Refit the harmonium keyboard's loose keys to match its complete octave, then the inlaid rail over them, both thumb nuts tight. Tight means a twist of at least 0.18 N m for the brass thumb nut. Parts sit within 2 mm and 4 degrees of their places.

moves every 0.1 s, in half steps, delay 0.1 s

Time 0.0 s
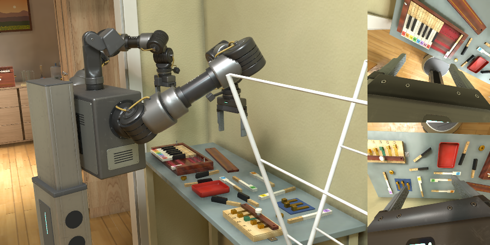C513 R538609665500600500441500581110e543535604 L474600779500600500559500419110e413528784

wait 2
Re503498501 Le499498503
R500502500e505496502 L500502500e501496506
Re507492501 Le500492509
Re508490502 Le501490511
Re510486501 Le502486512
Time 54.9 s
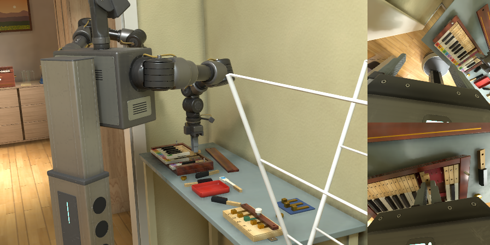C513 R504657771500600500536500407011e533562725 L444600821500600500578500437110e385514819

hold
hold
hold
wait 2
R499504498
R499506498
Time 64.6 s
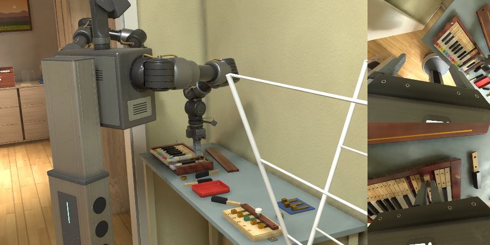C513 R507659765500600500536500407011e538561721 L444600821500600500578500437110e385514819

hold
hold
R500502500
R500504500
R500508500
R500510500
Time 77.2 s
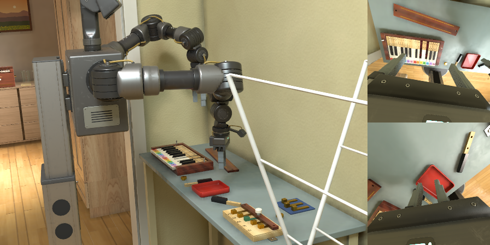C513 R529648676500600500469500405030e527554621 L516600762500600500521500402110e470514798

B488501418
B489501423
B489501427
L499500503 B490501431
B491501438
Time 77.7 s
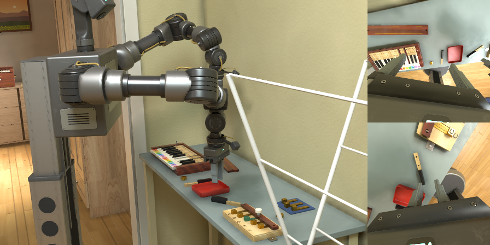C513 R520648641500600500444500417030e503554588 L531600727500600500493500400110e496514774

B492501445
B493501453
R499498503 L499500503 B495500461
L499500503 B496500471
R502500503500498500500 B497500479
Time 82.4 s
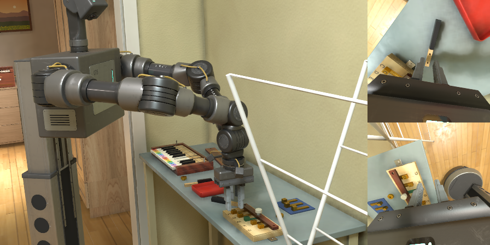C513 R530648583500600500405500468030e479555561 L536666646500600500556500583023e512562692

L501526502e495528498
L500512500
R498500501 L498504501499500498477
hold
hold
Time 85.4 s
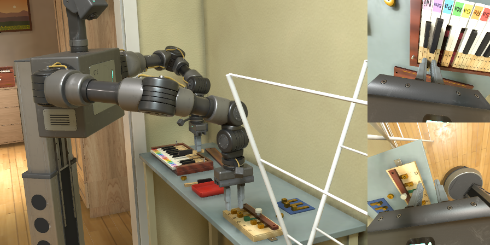C513 R530647584500600500405500468030e479555561 L507652763500600499467501595011e480552808

L492532539
L497532515
L500522504
L500510500500500500500
hold
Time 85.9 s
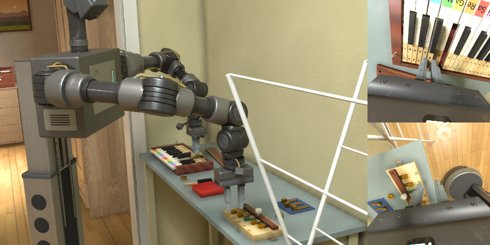C513 R530648583500600500405500468030e479555561 L506658768500600500464500593011e477554809

hold
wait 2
L500502500
L500506500
L498508501
L499508498
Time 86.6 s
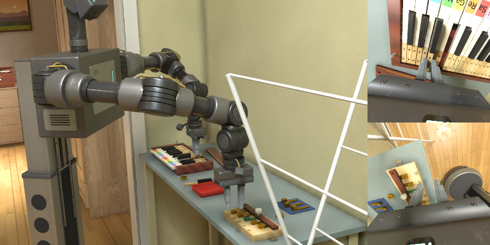C513 R530648583500600500405500468030e479555561 L506659768500600500464500593011e477554809

L499508498
L500510500
L498510501
L500510500
L500510500500502500500
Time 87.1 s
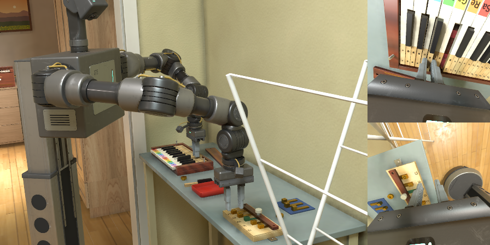C513 R530648583500600500405500468030e479555561 L505661768500600500464500593011e478555809

L500508500
L499506498
hold
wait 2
L500500500500500500515
L500500500500500500507
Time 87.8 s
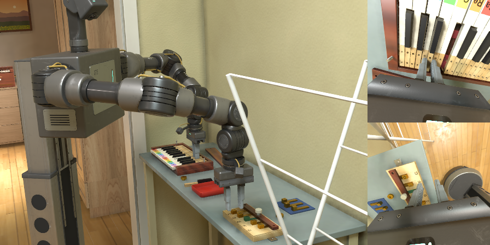C513 R530648583500600500405500468030e479555561 L505663768500600500465500594011e479556808

hold
hold
L500492500
L500482500
L500464500
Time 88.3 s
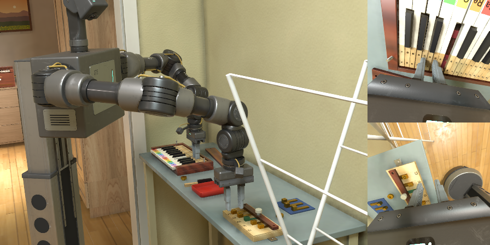C513 R530648583500600500405500468030e479555561 L506662768500600500465500594018e478555809

L499446498
L502444487
L508460466500502500500
L512480436501504502512
L516494402501506502500
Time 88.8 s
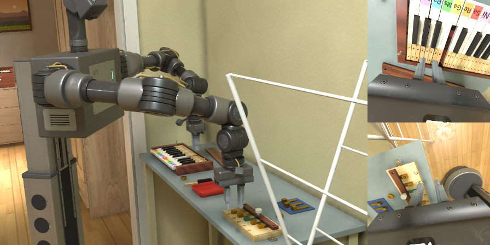C513 R530647584500600500405500468030e479555561 L506652764500600500465500594018e480552807

L514498378500506500500e601496414
L508500363500506500500
L498498361500508500500
L489500362500508500500
L478500363498508501500e581508374
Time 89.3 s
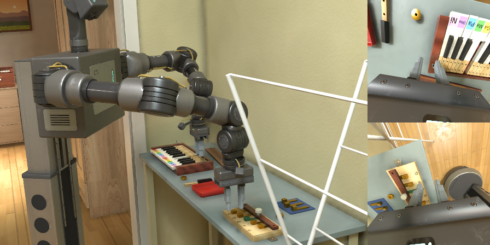C513 R530648583500600500405500468030e479555561 L508651734500600501471499596030e504553784

L470500365498508501500e571508366
L465506377498508501500e556514372
L462518393500506500500e544522379
L467532420500504500500
L475546447
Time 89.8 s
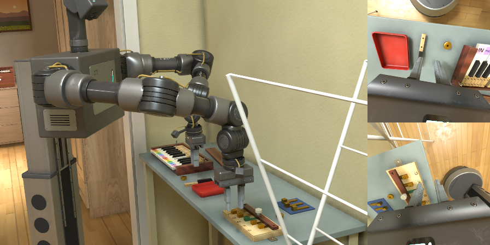C513 R530648583500600500405500468030e479555561 L501653705500600500476500597030e517557754

L485544474
L494532490497502499500
L498516497
hold
hold
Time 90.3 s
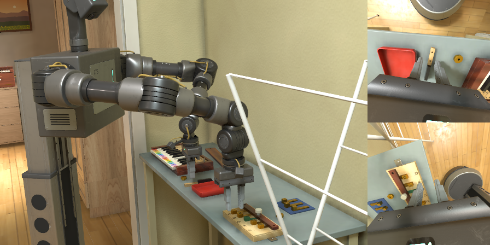C513 R530648584500600500405500468030e479555561 L499661700500600500478500598030e518563750

hold
hold
hold
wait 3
L499506503502498499493
L497516506
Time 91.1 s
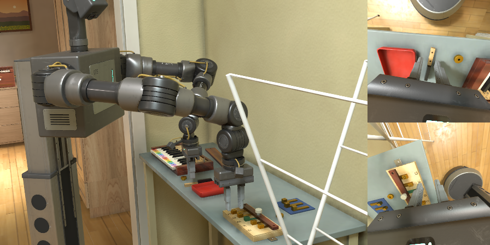C513 R530648583500600500405500468030e479555561 L499661700500600500477500597028e518563750

L493530508501496502500
L493538508
L496534505500496500500
L498524501
L499512498
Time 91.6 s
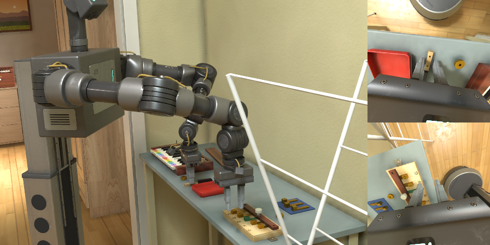C513 R530648584500600500405500468030e479555561 L498669701500600500475500597023e516569750

L500504500500500500477
L500500500
hold
hold
L498498501
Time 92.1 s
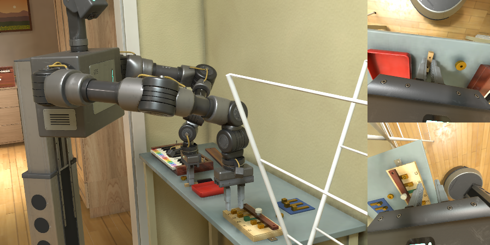C513 R530648583500600500405500468030e479555561 L498669701500600500475500597011e516569750

L498490501
L501478502500498500500
L505450509500486500500
L509426520500470500500e504438528
L520418539500446500500e496428550
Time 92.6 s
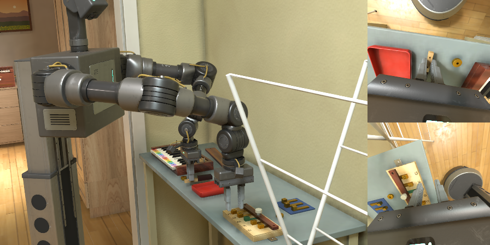C513 R530648583500600500405500468030e479555561 L499661703500600500466500594011e517563753

L525430557500424500500
L529458571501406502500
L528482578501396502500
L526498582500392500500
L524500583500392500500e454494590
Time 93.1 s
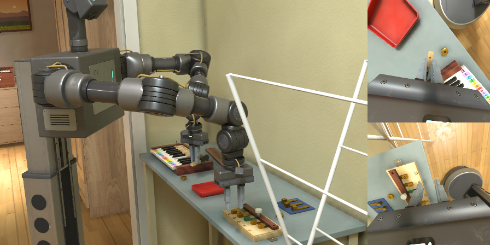C513 R530648584500600500405500468030e479555561 L505651719500600500411500545011e510555773

L520500585500394500500e450494583
L517498587502392499500e448494580
L511500588502394499500e444496580
L506500588502392499500e441498575
L503500590500392500500e434500574
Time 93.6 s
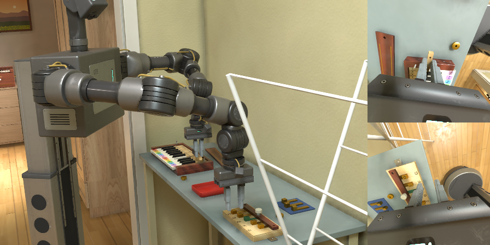C513 R530648583500600500405500468030e479555561 L508651740500600500409500459011e497554792

L498500591500394500500e429498574
L493500593500394500500e427498566
L488500594500392500500e424500561
L485500591500392500500e424498557
L481500589500396500500
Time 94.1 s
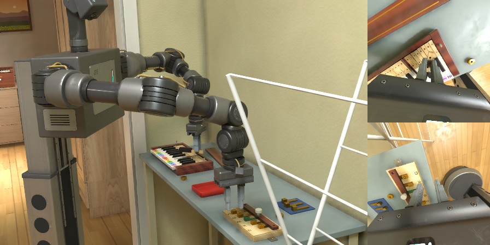C513 R530647584500600500405500468030e479555561 L506651762500600500475500403011e479553808

L478504583502404499500
L480508571502418499500
L485522550500444500500
L491532528500466500500
L495530512
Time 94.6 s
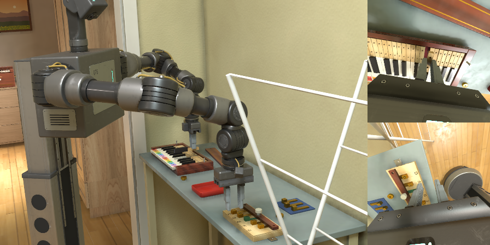C513 R530647584500600500405500468030e479555561 L502655777500600500534500406011e466554815

L499522503
L500510500500500500500
hold
hold
hold
L500502500
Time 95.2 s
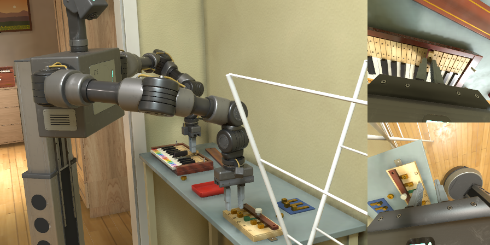C513 R530648583500600500405500468030e479555561 L502658777500600500536500407011e467555815

L499504498
L499506498
L500508500
L500510500
L500510500
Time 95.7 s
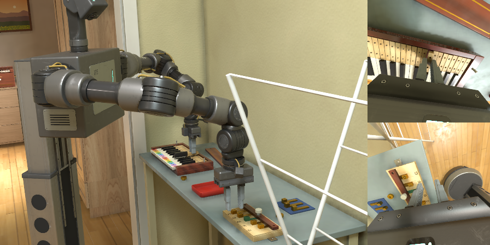C513 R530648583500600500405500468030e479555561 L502660777500600500536500407011e468556814

L500510500
L500510500
L499510498
L499508498
L500506500
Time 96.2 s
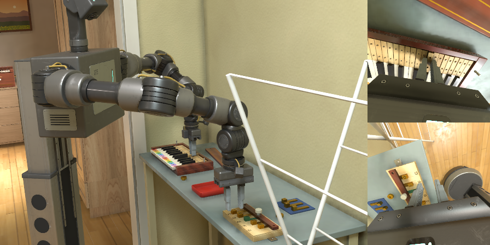C513 R530648583500600500405500468030e479555561 L502662777500600500536500407011e469556814

hold
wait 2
L500500500500500500514
L500500500500500500507
hold
hold
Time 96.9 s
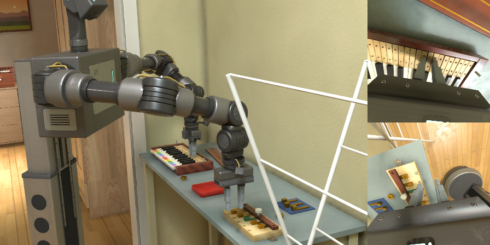C513 R530648583500600500405500468030e479555561 L502663777500600500536500407018e469557814

L499494498
L499484498
L500466500
L500446500
L506444499500508500500
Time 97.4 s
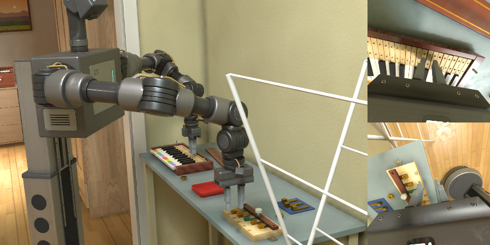C513 R530648583500600500405500468030e479555561 L502657777500600500536500407018e467555815

L514460497500520500500
L530480492500542500540
L550492488500566500540
L564498483501586502540e557494470
L570500481501596502535e564488464
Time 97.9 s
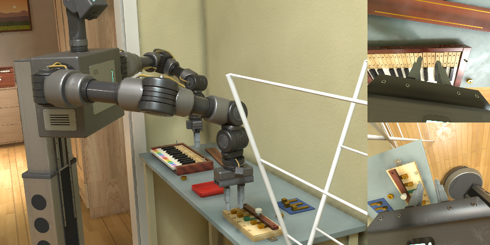C513 R530648584500600500405500468030e479555561 L510651775500600500497500400048e472554812

L574500481500602500500
L576498480500604500500
L576498480500606500500
L574500481500604500500
L568500482499596498500
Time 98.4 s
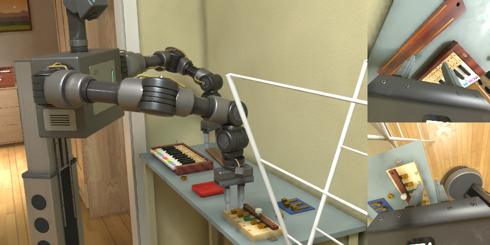C513 R530647584500600500405500468030e479555561 L528651771499600500422499437068e486552802

L558500485499582498500e543488462
L542498490501560497500e532490471
L526498492502536499500
L510502497500516500500
L503502498500506500500
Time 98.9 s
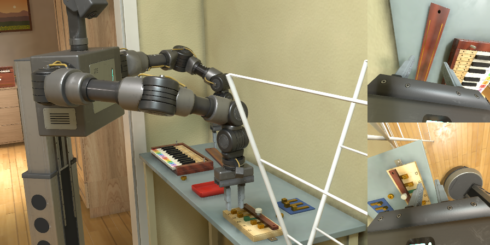C513 R530648583500600500405500468030e479554561 L538651768499600500403499478068e494551796

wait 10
R500500500
hold
hold
hold
L499502507
L497506515
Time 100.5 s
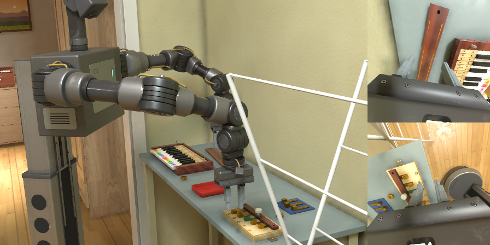C513 R530648583500600500405500468030e479554561 L538651768500600500402500478068e493551796

L494518526
L491530533
L491542537
L492548539
L492552539
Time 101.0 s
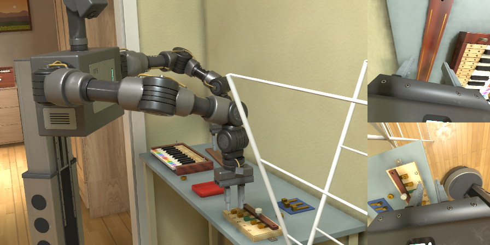C513 R530648584500600500405500468030e479554561 L536658775499600500402499478068e491555798

L491552537
L493546532
L495538524499500498493
L496526514
L497514504
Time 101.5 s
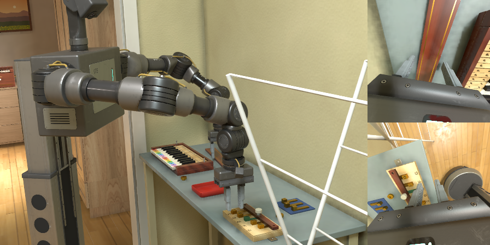C513 R530648584500600500405500468030e479554561 L535669783500600500402500478068e490560798

hold
hold
L500500500
L500500500500500500460
L500500500500500500460
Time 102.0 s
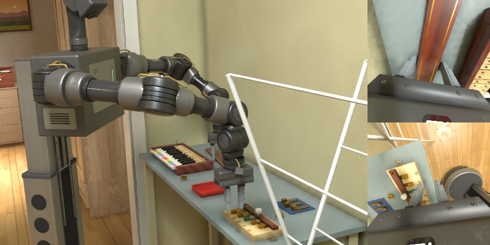C513 R530648583500600500405500468030e479554561 L535670783500600499402500478055e490560798

L500500500500500500490
L500500500500500500490
L498500501500500500490
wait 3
L500500500
hold
hold
L500494500
L499482498
L494456501502500499500
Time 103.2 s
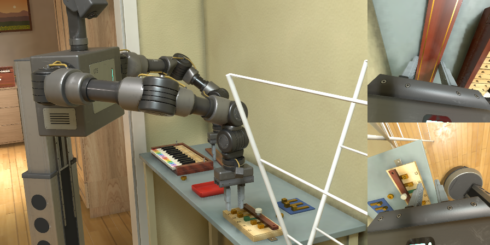C513 R530648584500600500405500468030e479554561 L535669783500600499402500478051e490560799

L485434502502498499500
L460418506500496500500e456456543
L434420509500492500500
L403440515500488500500
L385466519499486503500
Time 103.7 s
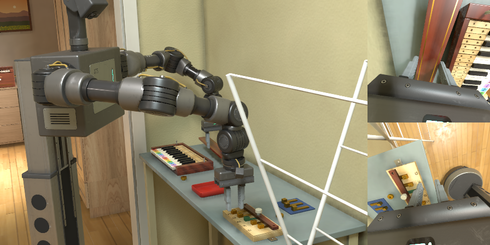C513 R530648583500600500405500468030e479555561 L523653785501600501404501473051e477552809

L378486520499486503500
L389496519498488501500
L413506512500490500500
L439514509500492500500
L468516504
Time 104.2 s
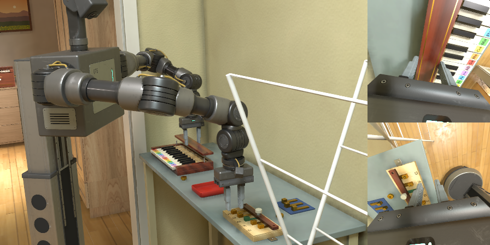C513 R530647584500600500405500468030e479555561 L500652788501600500407501464051e457553819

L486514503
L497508499
hold
hold
hold
hold
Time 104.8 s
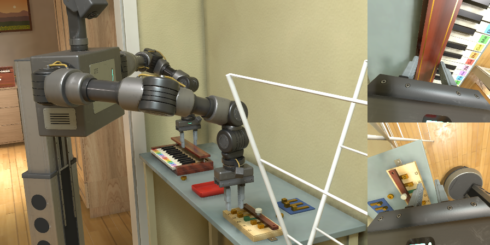C513 R530648584500600500405500468030e479555561 L498654789500600500407500464051e456553819

hold
L500502500
L500504500
L498508501
L500510500
L500510500
L500510500
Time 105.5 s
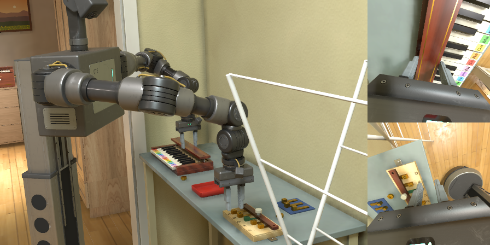C513 R530648584500600500405500468030e479555561 L498656789500600500407500464051e457553819

L498510501
L499510498
L499510498
L500510500
L500510500
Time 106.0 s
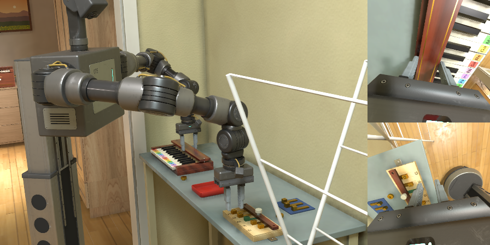C513 R530648584500600500405500468030e479555561 L498659789500600500407500464051e458554819

L500508500
L500504500
hold
hold
L500500500501500502515
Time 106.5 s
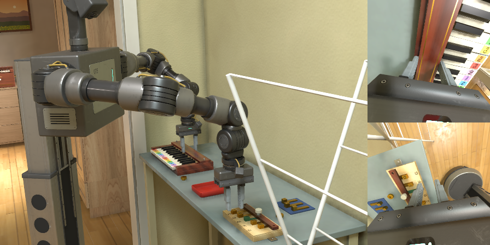C513 R530648583500600500405500468030e479555561 L498660789500600500407500464051e459554818

L500500500501500502508
hold
hold
hold
L499492498
L499480498
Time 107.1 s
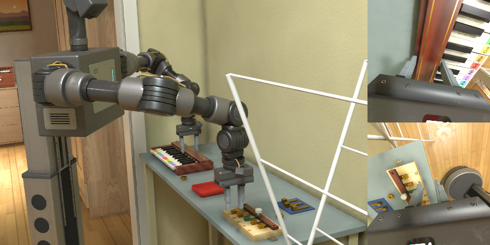C513 R530648583500600500405500468030e479555561 L498660789500600500407500464059e459554818

L498452501
L497426502500498500500
L482408505500496500500
L465402508500492500500
L440406515500488500500
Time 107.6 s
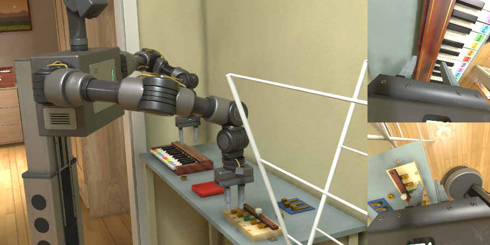C513 R530648583500600500405500468030e479555561 L496645789500600500407500462059e449552821

Re500498500 L420412522498484501500e403482520
Re500500500 L399414529499480503500e387452515
L378406536501474502500e365416505
L372400538501474502500e350390490
L379394534501474502500e354370472
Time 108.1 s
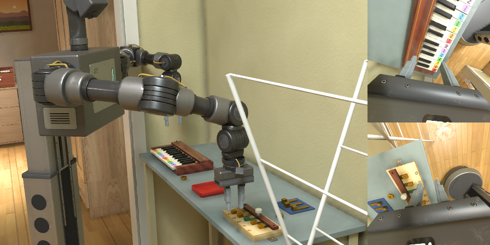C513 R530648584500600500405500468030e479555561 L474624796500600500415500448059e419539824

L406394525499480503500e382356454
L438394516498486501500e417352439
L468396509e447358434
L489400504500498500500e467388441
L498420501
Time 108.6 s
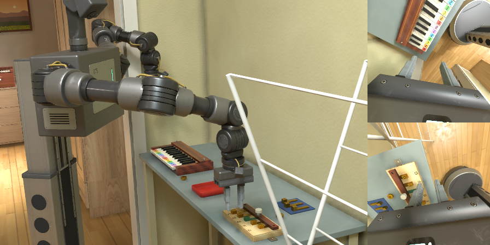C513 R530647584500600500405500468030e479554561 L457598800500600500422500437059e400507810

L500448500
L500476500
L501492502
hold
hold
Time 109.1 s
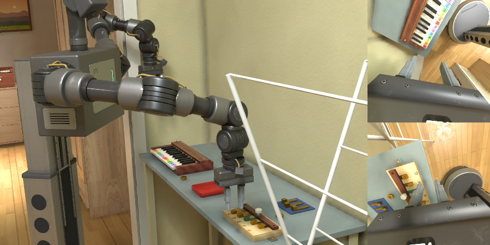C513 R530648584500600500405500468030e479555561 L457589800500600500422500437059e398502807

hold
hold
B500500505
B500500515
B500500527
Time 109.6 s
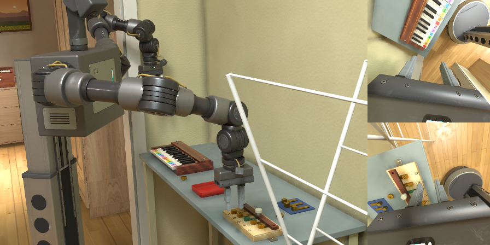C513 R531648584500600500405500468030e481555562 L456589801500600500422500437059e396502807

L497500502 B500500538
R500498504 B500500548
L497500502 B501500557
B501500564
R501500502 L498500501 B500500571
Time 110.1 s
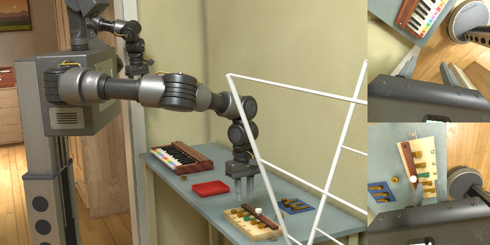C513 R543647608500600500412500453030e499555580 L434589809500600500434500425059e372502806

B500500578
B501500582
B501500583
B500500585
B500500583
